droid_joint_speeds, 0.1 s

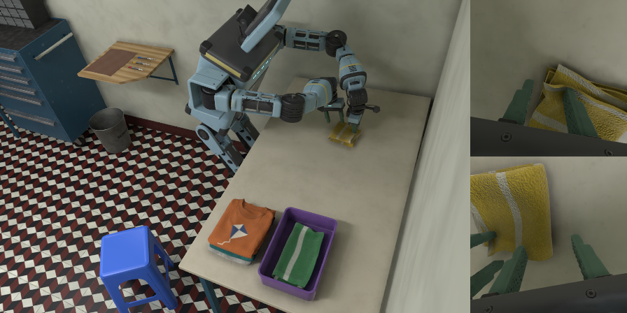R joints 110 -9 -104 78 -106 75 -1, 469 127 831, 22 1 -97, -97 -5 -22, 58. L joints 113 17 -110 74 -91 78 59, 569 136 815, -1 17 -98, 3 -98 -17, 40. Torso joints 417. Base. Camera 926 -1304 2118, -43 56 -70, 86 50 -13

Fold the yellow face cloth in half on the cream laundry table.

[0.00, -0.01, 0.00, -0.01, 0.00, 0.00, 0.00, 0.47, 0.05, 0.16, 0.11, 0.14, 0.09, -0.05, -0.07, 0.64, 0.000, 0.000, 0.000, 0.00]
